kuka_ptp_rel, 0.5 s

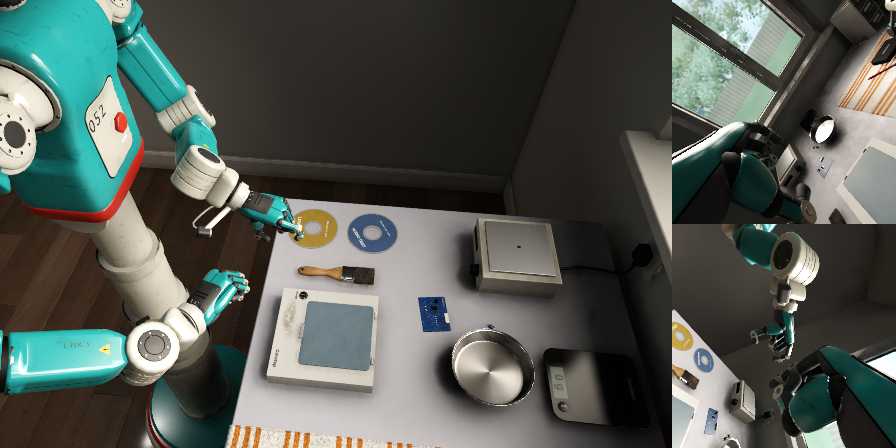R joints 12 78 -47 105 -9 35 47, 282 -174 333, 41 46 -79, 18 80 57, 0, tips 14 30 53, 11 32 82, 4 29 49, -7 26 44, -15 25 39. L joints 23 4 -61 104 -25 -77 55, 325 -67 313, 34 -6 -94, -93 15 -35, 29, tips 10 -4 72, 10 -58 72, 4 -29 49, -6 -26 44, -14 -26 40. Torso joints 565. Camera 460 -534 940, -7 63 -77, 99 11 -1

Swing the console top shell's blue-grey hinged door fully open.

R: PTP_REL {A1 0.22, A2 0.38, A3 0.15, A4 0.26, A5 0.10, A6 0.03, A7 0.29}
L: PTP_REL {A1 0.78, A2 0.09, A3 -0.46, A4 0.24, A5 0.42, A6 -0.66, A7 0.31}
L: GRIP(29.6)
SET_torso({t1 -12.5})
